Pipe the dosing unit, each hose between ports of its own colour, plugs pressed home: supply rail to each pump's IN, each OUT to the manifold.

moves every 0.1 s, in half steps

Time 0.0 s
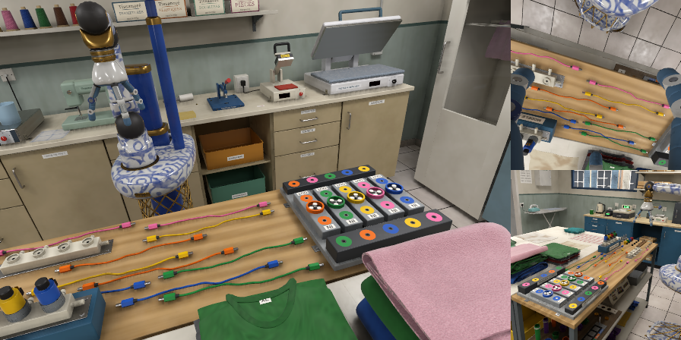C529 R397565461500600500600500506142t500418647i571541647m429541647e367517536

hold
hold
Re498492501
R500502500e498482504
Re498472504
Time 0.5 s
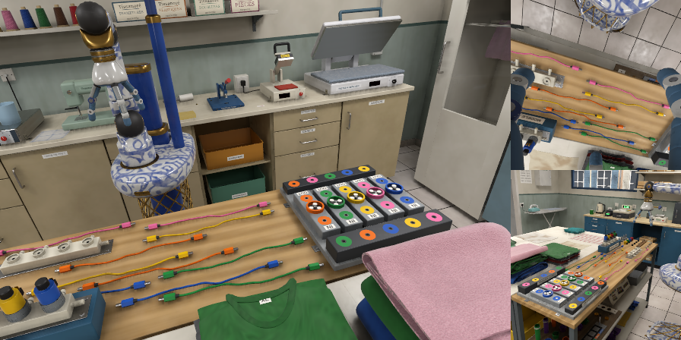C529 R397565461500600500600500506142t500418647i571541647m429541647e367515536

Re498466504
Re498462504
Re498460504
Re497460503
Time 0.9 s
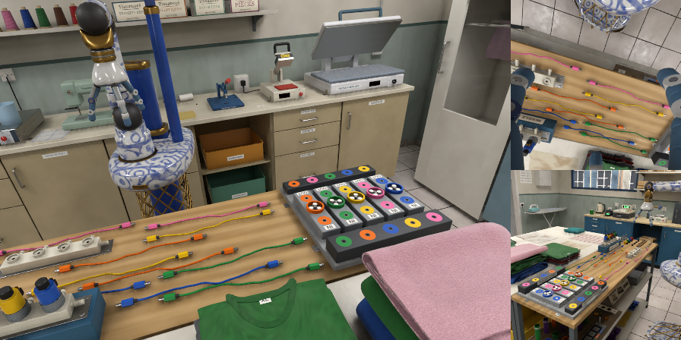C529 R397565461500600500600500506142t500418647i571541647m429541647e367508536

Re498460501
R498498501e498466501
Re498472501
hold
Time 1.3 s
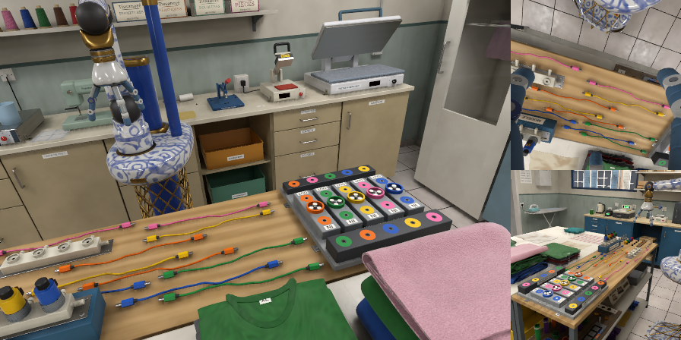C529 R397565461500600500600500506142t500418647i571541647m429541647e367500537

Re500488500
hold
R500498500
hold
hold
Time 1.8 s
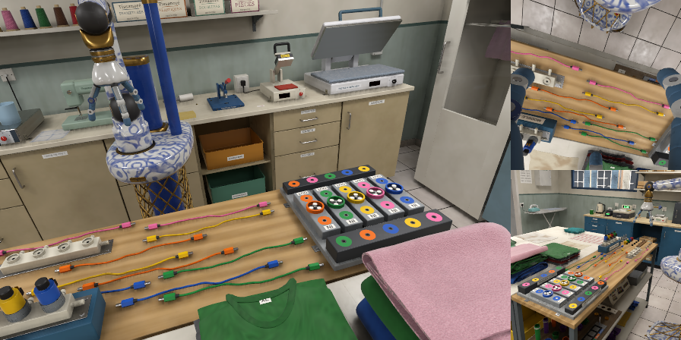C529 R397565461500600500600500506142t500418647i571541647m429541647e367499537

hold
B500501500
B501505501
B502510502
B502516504
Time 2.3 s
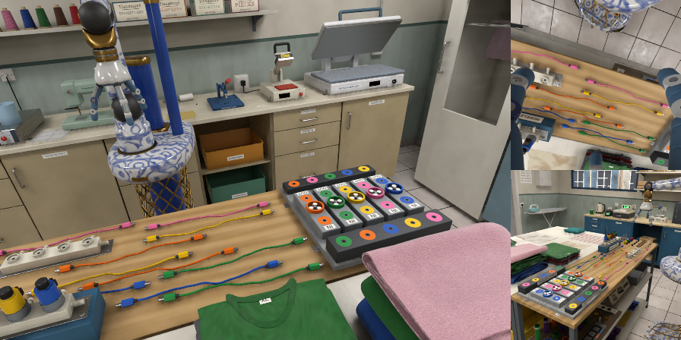C529 R400565461500600500600500507142t500418647i571541647m429541647e369499536

B503521505
B504526506
B504530507
B505535508
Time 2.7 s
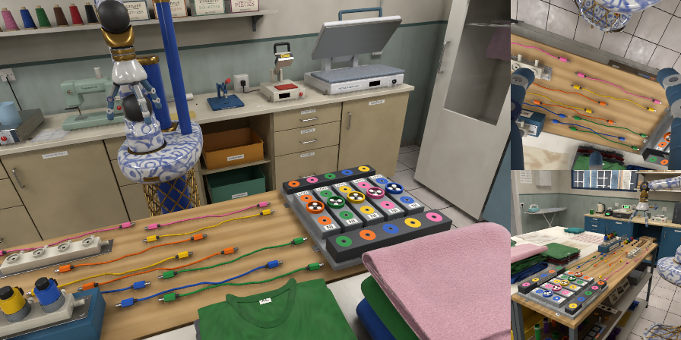C529 R413565461500600500600500509142t500418647i571541647m429541647e379499536

B505540510
B506544510
B506547511
B507551512
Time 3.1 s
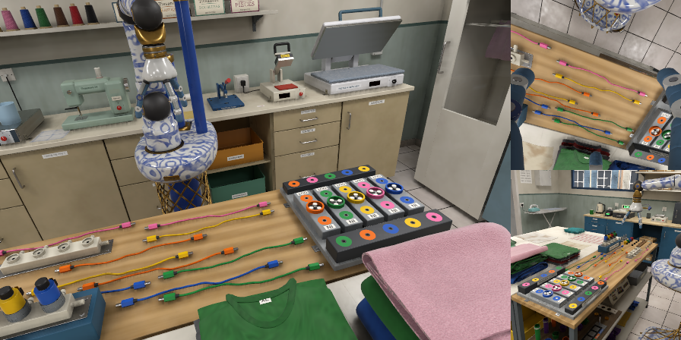C529 R435565461500600500599500512142t500418647i571541647m429541647e398499535

B508554513
B508555513
B508557513
B508559513
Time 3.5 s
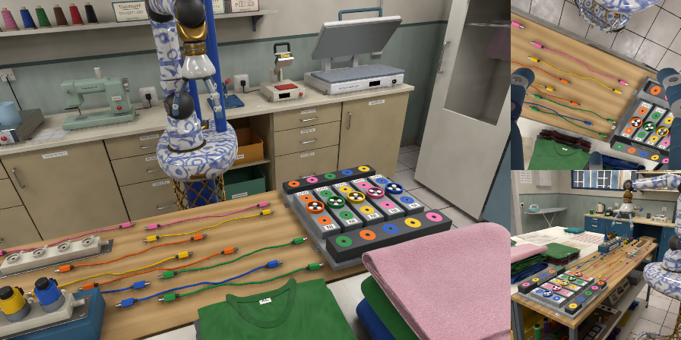C529 R462565463500600500599500515142t500418647i571541647m429541647e422499535

B508560514
B508560514
B508559514
B508559514
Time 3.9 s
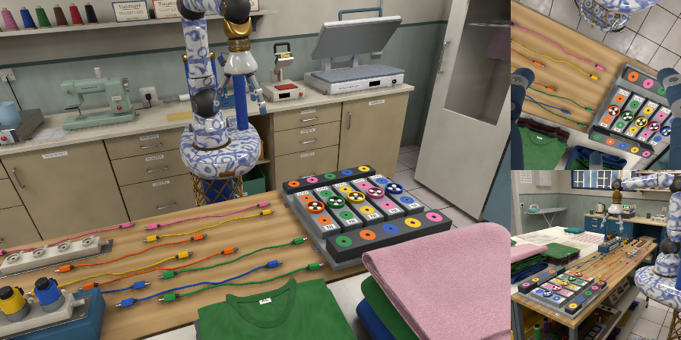C529 R491565465500600500598500519142t500418647i571541647m429541647e448499535

B508558514
B508557513
B507554512
B507551512
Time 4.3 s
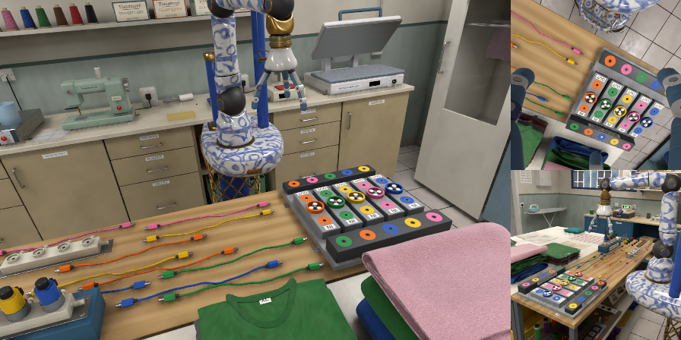C529 R518565468500600500597500523142t500418647i571541647m429541647e472499537

B507548511
B506545510
B505541509
B505537509
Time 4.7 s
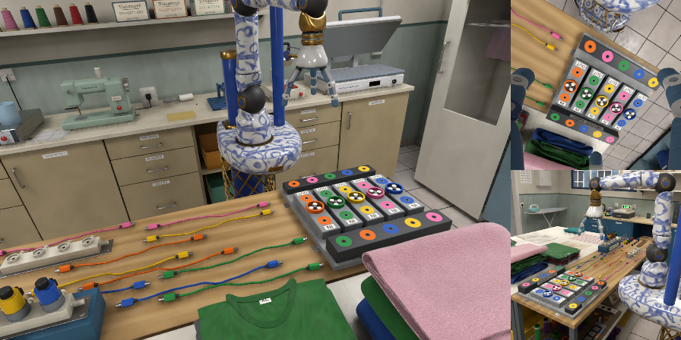C529 R539565472500600500597500526142t500418647i571541647m429541647e492499539

B505532508
B504527507
B503522505
B503518504
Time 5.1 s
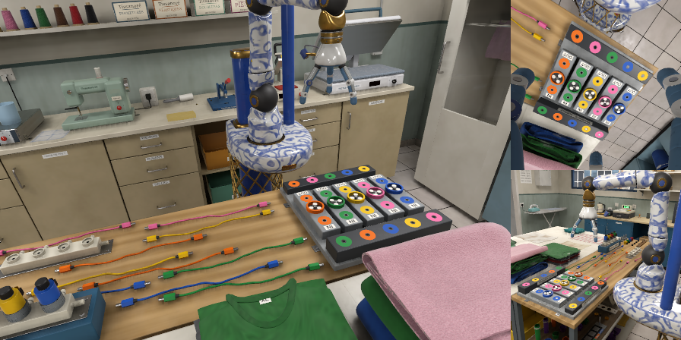C529 R551565474500600500596500528142t500418647i571541647m429541647e504499541

B502512503
B501506501
hold
hold
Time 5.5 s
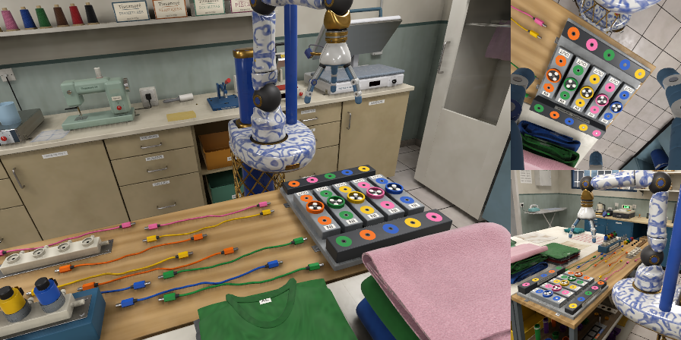C529 R554565474500600500596500528142t500418647i571541647m429541647e508499541

hold
hold
hold
R494506500500502500500t500503500i498499500m502499500
R487514498502506499500t500508500i493496500m507496500
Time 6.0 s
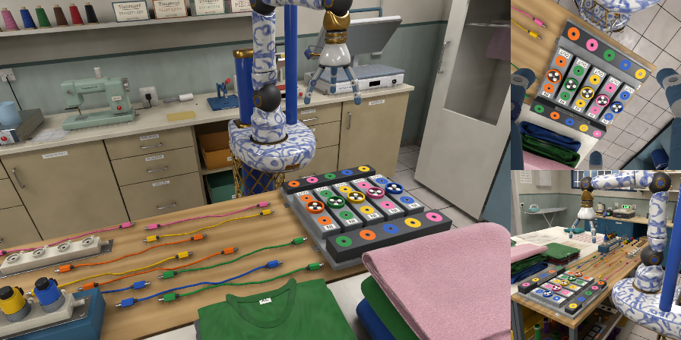C529 R553566474500600500596500527142t500420647i569540647m431540647e507499541

R476524497500512497500t500512500i490494500m510494500
R469532495502516496500t500510500i491495500m509495500
R465538496502518496500t500508500i491495500m509495500
R464540495502518496500t500506500i491495500m509495500
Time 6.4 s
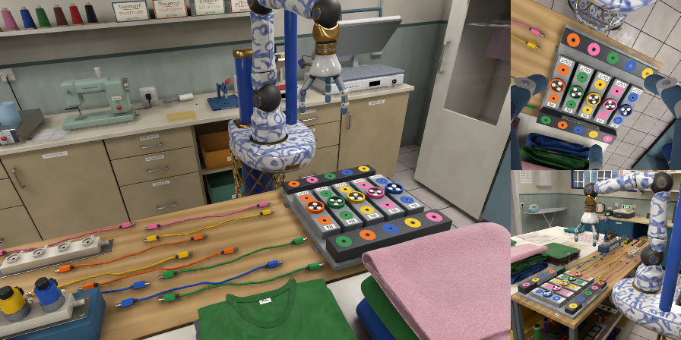C529 R547573473503600501599497516116t500433647i557533647m443533647e506499543

R464540495502518496500t500505500i491495500m509495500
R462540496502520496500t500506500i491495500m509495500
R464540495500520497500t500507500i491495500m509495500
R464540495500518497500t500507500i491494500m509495500
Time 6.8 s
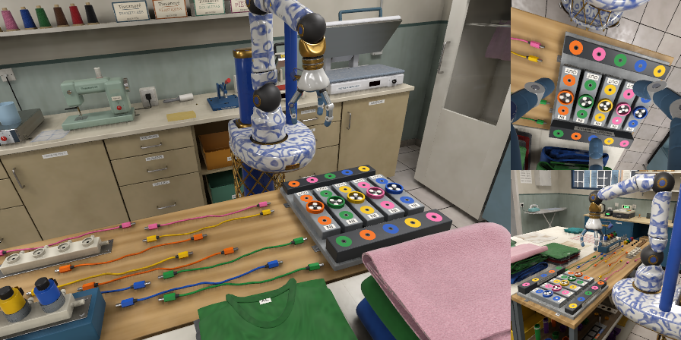C529 R539582472506600501600494502094t500441647i546527647m454527647e504499544

R464540495502518496500t500508500i490494500m510494500
R462540496503520497500t500508500i490494500m510494500
R462540496503520497500t500508500i490494500m510494500
R464540495503518497500t500508500i489494500m511494500
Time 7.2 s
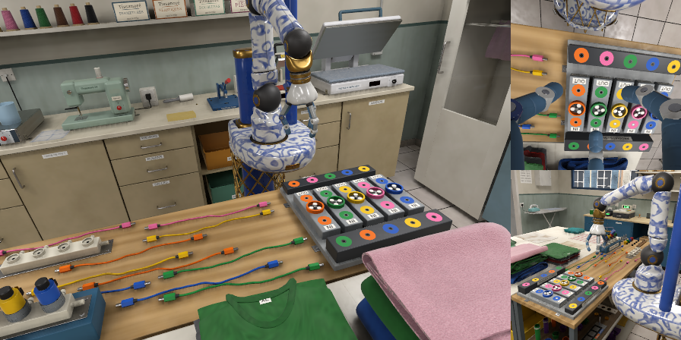C529 R532590471509600502599491488069t500451647i534520647m466520647e504499543

R464540495503518497500t500510500i489494500m511494500
R464540495503518497500t500512499i489494499m511493499
R462542496502518496500t500513499i495497499m505497499
R462540496502520496500t500513500i495497500m505497500
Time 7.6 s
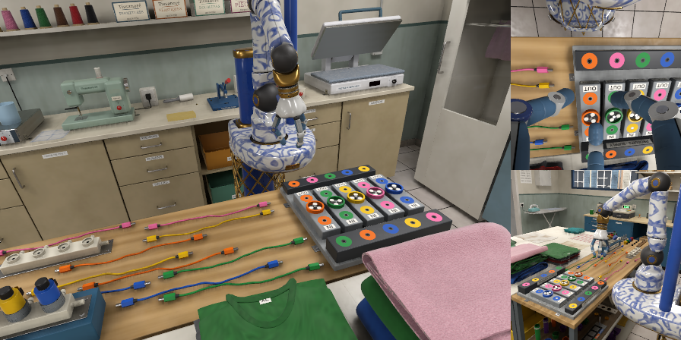C529 R524599470512599503596489475043t500466646i524514646m476514646e505499540

R462540496503520497500t500512500i496498500m504498500
R464540495503518497500t500503499i495497498m505497498
R462542493503518497500t500514494i479488490m521488490
R462540496503518497500t500503500i499500500m501500500
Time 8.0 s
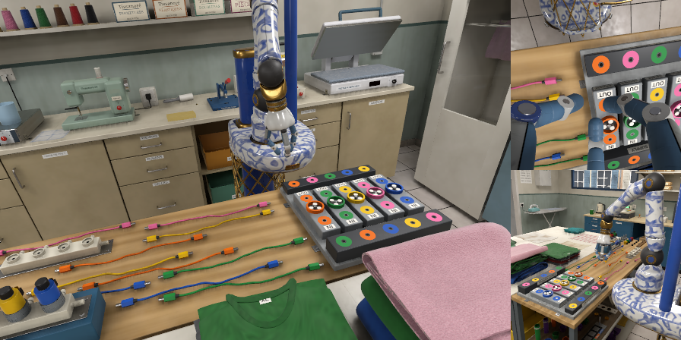C529 R516608469515599504592487462015t500479644i511507642m489506642e507499534

R462540496506520498500t500510497i490494495m510495495
R464540495506520498500t500495503i509505505m491505505
R462542493503518497500t500497502
R464540495503518497500
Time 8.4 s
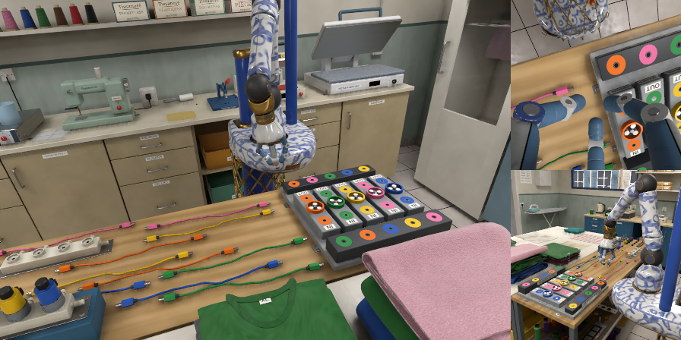C529 R509616468518598505585487449026t500477646i517510646m483510646e509501526

R462540496504518499500i504502501m496502501
R464540495506518498500
R464542495505518496500
R462542496503518497500
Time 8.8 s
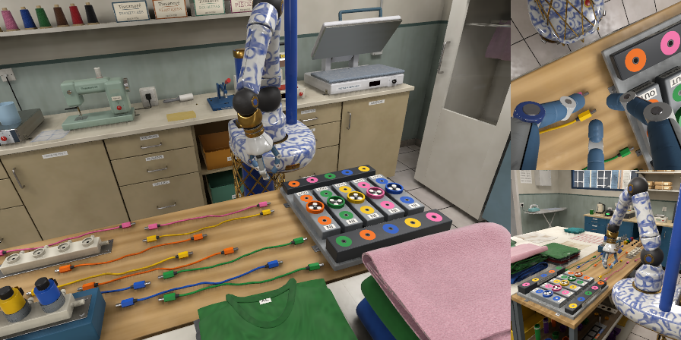C529 R501625467522597506577487438030t500477646i520511647m480511647e510504515

R465542496504518499500
R470546496504516499500
R480552496503510500500
R489556499502506499500e499528448
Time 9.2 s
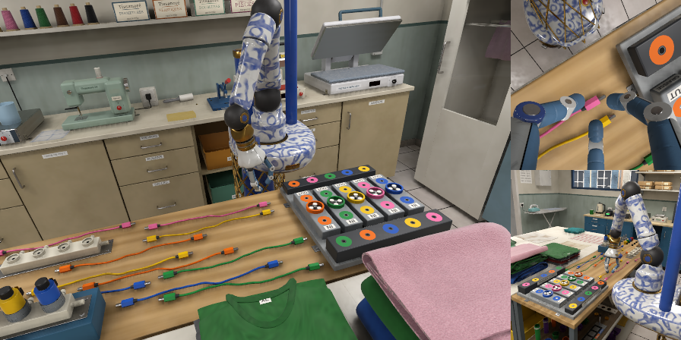C529 R496635466523597507571488431030t500477646i520511647m480511647e509509504

R494546500500502500500
R498532501
R501514502
R501504502
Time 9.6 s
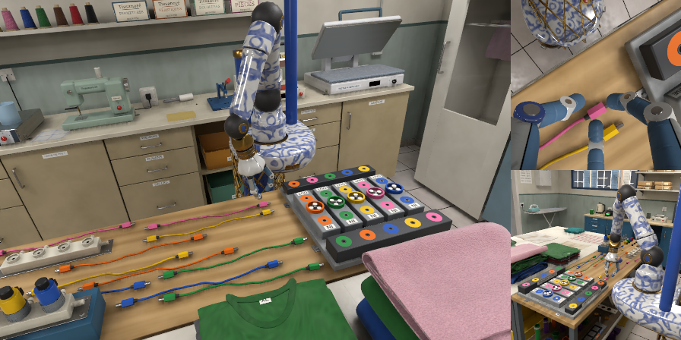C529 R496641466523597507571488430030t500477646i520511647m480511647e508513498

R500500500
hold
R499500498
R500506494500502500500
R502512487
R503520479500504500500
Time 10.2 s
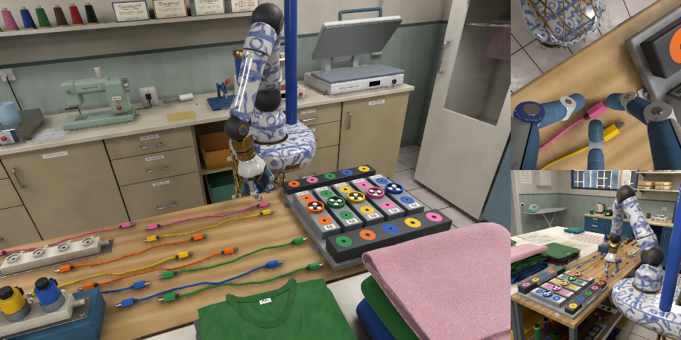C529 R496643465523597507570488430030t500477646i520511647m480511647e508514496

R503526476
R503528479500504500500
R502524487
R500518494
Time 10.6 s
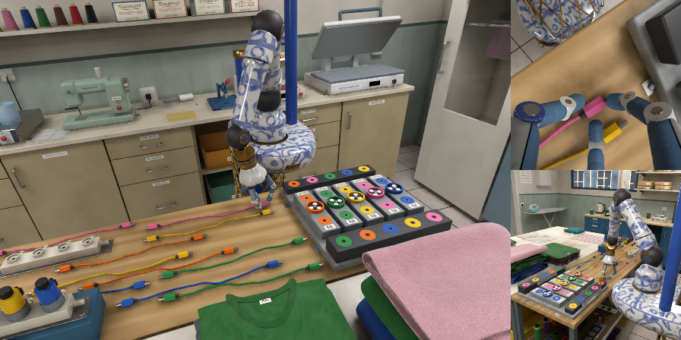C529 R496648461524597507568488428030t500477646i520511647m480511647e508518490

R499512498t500502500i498499500m502499500
R499506498t500505500i496498500m504498500
R497504500i499500500
Rt500504500m504497500
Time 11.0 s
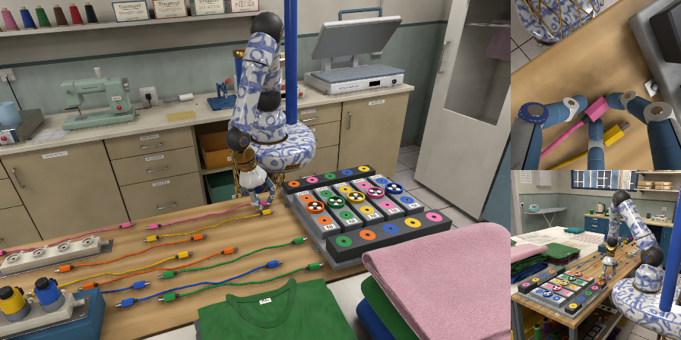C529 R496649461524597506568488428026t500481646i521511647m483510647e508519489

R496506498498500501500t500501500i497499499m501499499
Ri496498499m501499499
hold
R494504500
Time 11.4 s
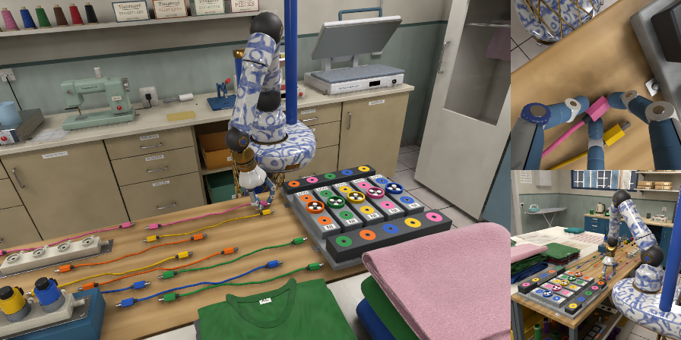C529 R496649460524597506568487428024t500483646i522512647m485509646e507519489

hold
R496504498500500500500
R497506500500500497500
R496504498502500490500
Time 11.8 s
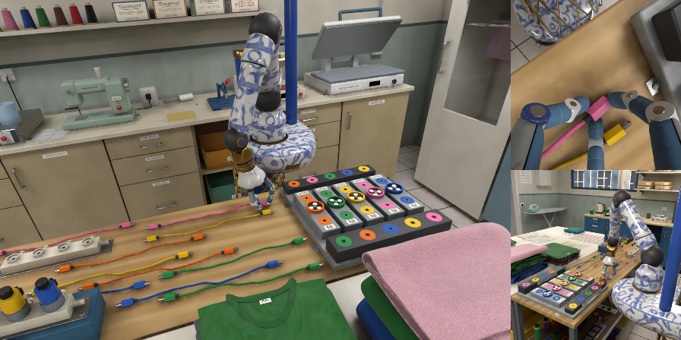C529 R496649460526596506568486428024t500483646i522512647m485509646e506519489

R494504500506500482500
R493504498508500472500t500499500
R493506498508500464500
R495506497508500461500
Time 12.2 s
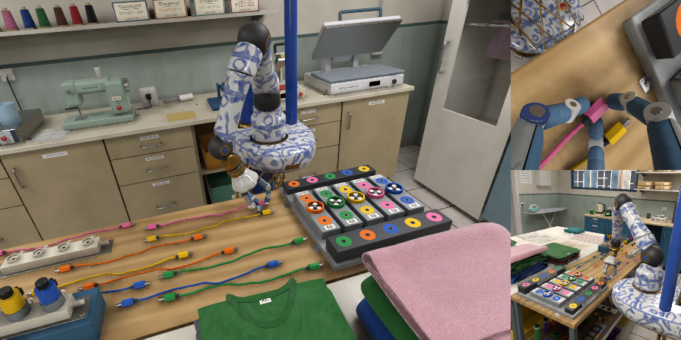C529 R495649460546588512564477427022t500483645i520511647m485509645e498524485

R495506497508500461500
R496506498508500461500
R496506498508502461500e444558469
R497506500508502461500
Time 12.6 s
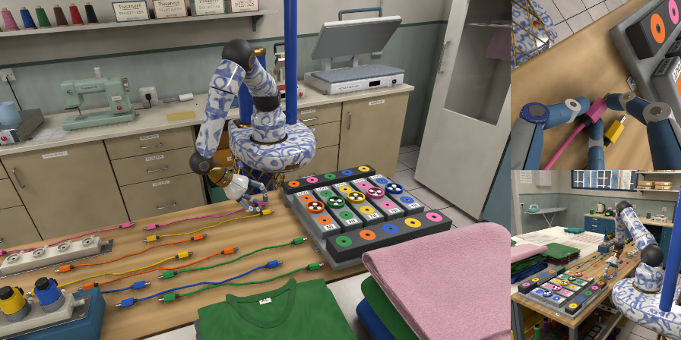C529 R494649460567572517556466424021t500484645i519511646m485509645e486534478

R499506498508500464500
R499506498505500472500
R500504500504500480500
hold
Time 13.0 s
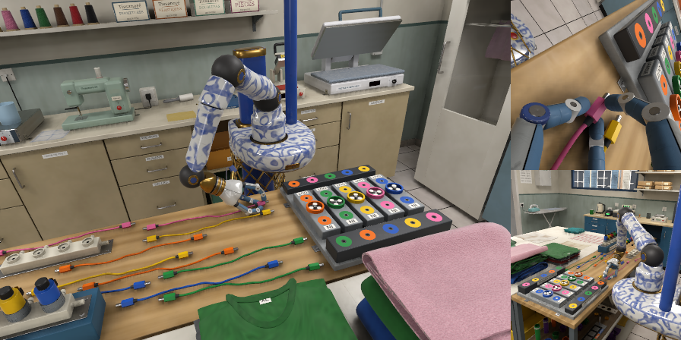C529 R494649460578559520550460423020t500484645i518510646m486509645e478544475

Rm499498500
R501502502499502498500
hold
hold
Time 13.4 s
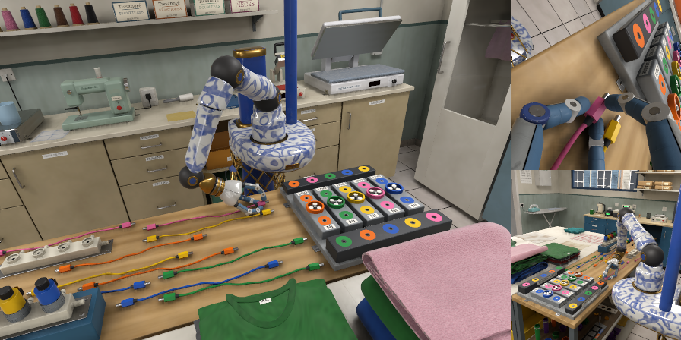C529 R494649460580557519548459423020t500484645i518510646m486509645e477544475

Rt500501500i495497498m503496499
Rt500512495i482490490m516488490
Rt500517491i477487485m521485485
Rt500518491i481489488m521486485
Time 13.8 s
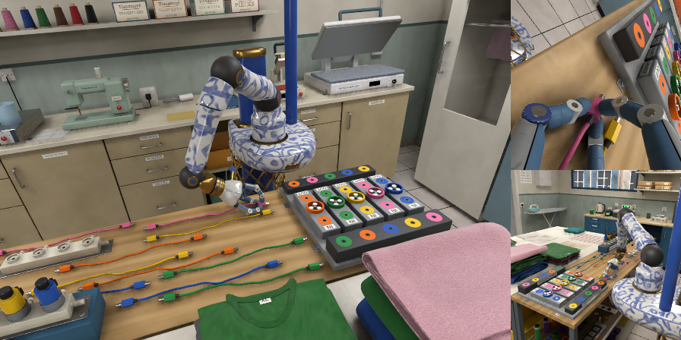C529 R494649460580557519548459423011t500486645i510506643m488507644e477544475

R502496499t500518490m522486484
R500486500t500519490m523486484
R500472500t500519489i482489488m523485483
R500460500t500520489i481488487m524484482
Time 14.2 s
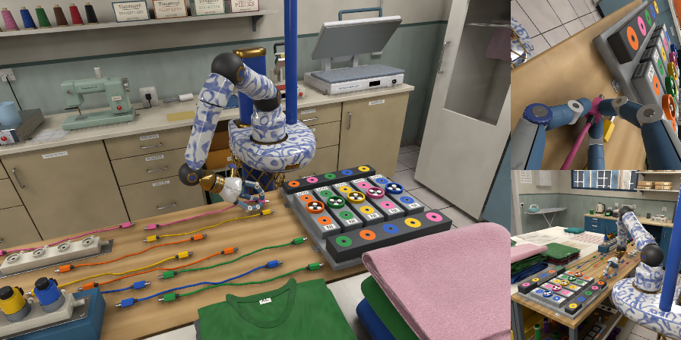C529 R494645460580557519548459423010t500486645i510506643m488507644e478542476

R500454500t500520488i480488486m525483481
R500460500t500521488i480487485m525482480
R500472500t500522487i479487484m526482479
hold
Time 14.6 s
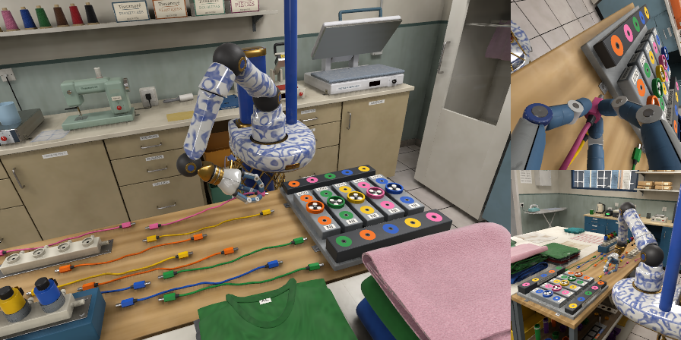C529 R494638460579558519548459423010t500486645i510506643m488507644e479536479

R500496500
hold
hold
R506496492500498506500
R511492482496498514500
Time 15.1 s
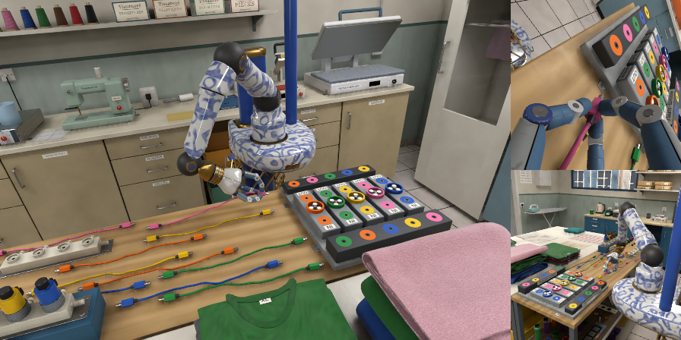C529 R494638459578560520550460423010t500486645i510506643m488507644e480536479

R519486467492498528500
R526482456490500538500i480486485m525481479e574450518
R532480448490500543500t499524485i478485483m527480477
R534478447490498546500t499522487i480486485m525481479
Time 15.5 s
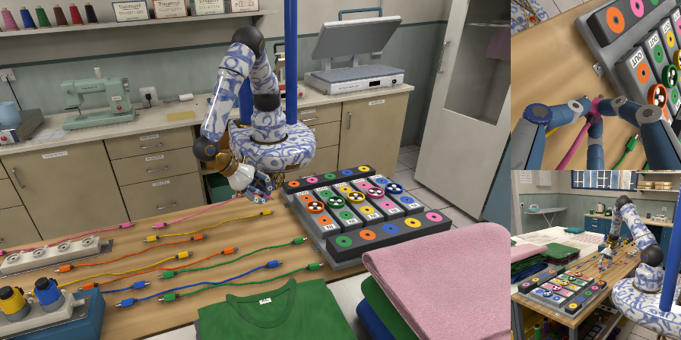C529 R500635449559579515560470426010t500486645i510505643m488506644e493526483

R534478447491498548500t499522486
R534478447490498546500t499526483i477485481m529480474
R535480446488498547500t499529480i474483476m532478469
R535480446488498547500t499531477i471481472m535477465
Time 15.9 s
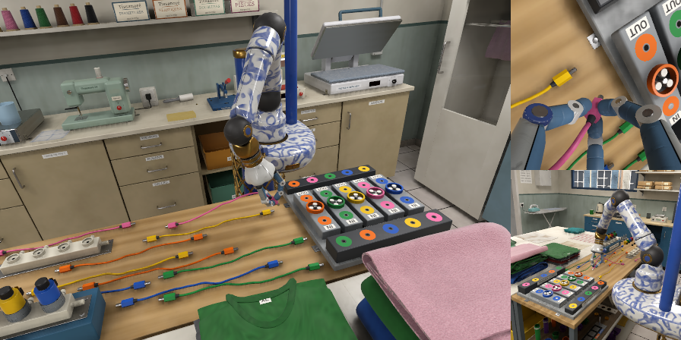C529 R506631438529595510569486429009t500486645i510505643m488506644e510519489

R535480446490498546500t499531477
R534480444490498546500t499531477
R534480444488500547500t499531477
R535482446488498547500
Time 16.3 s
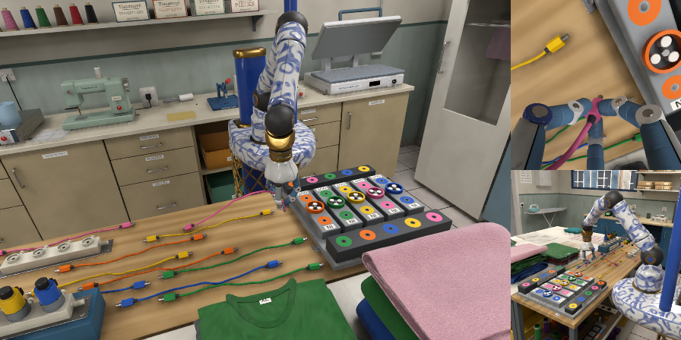C529 R512627426496600502571504430009t500487644i510505643m488506644e526520492

R535482449490498546500
R530484453490498543500
R524488463492498533500
R516494476494500524500t499531477i471482474m534476465
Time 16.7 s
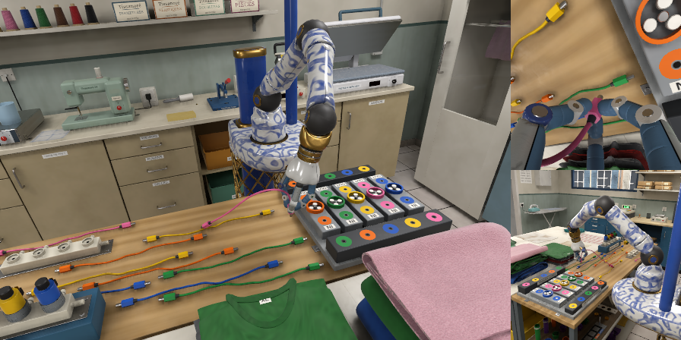C529 R517624417470595496569518430009t500487644i510505643m488506644e541526492

R505498488t499529479i474483477m532477468
Rt499525484i480486484m527479476
Rt499523485i482487486m525481478
Rt499523485
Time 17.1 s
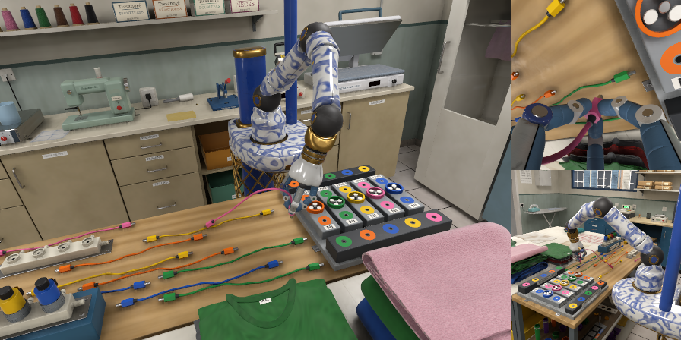C529 R517624416467594495568520429009t500486644i510505643m488506644e544528492

Rt499523485m525480478
Rt499523485i483487487
Rt499524485 B500504500
Rt499524485 B500511500
R503498500t499524485 B500520500
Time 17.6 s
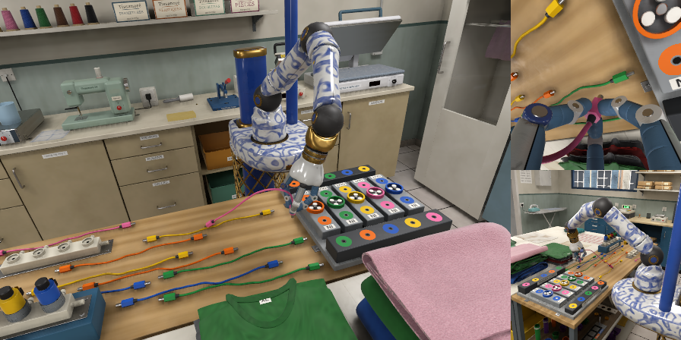C529 R519624417467594495568520429010t500486644i510505643m488506644e546528493

Rt499524485 B500529501
Rt499524484 B501536501
Rt499524485 B501542501
Rt499524485i484488488 B501547501
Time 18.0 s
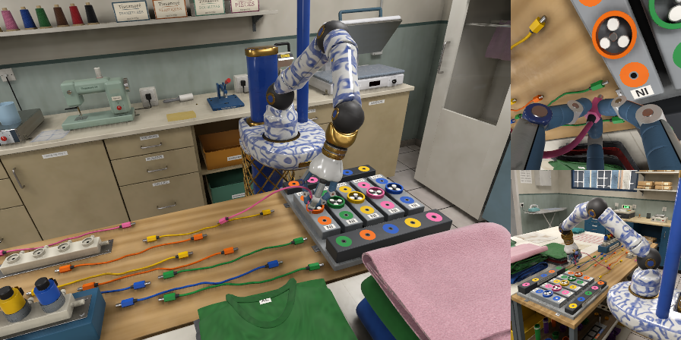C529 R533624420467594495568520430010t500486644i510505643m488506644e559528497

Rt499524485 B500550501
Rt499524484 B500553501
Rt499524484 B500554501
Rt498524484 B501554501
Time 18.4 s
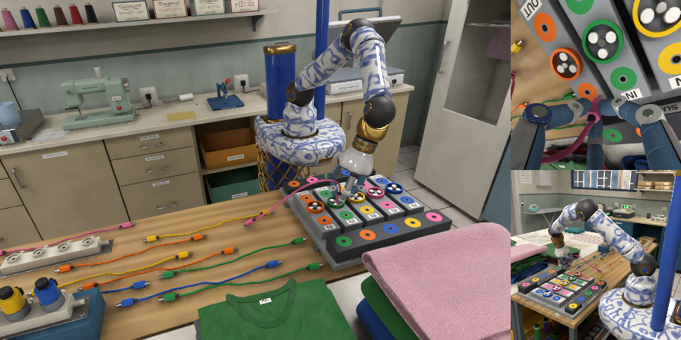C529 R552624426467594495568520430010t500486644i510505643m488506644e580528503

Rt498524484 B501552501
Rt498524484 B501549500
Rt498525484i485488488 B500544500
Rt498525484 B500539501
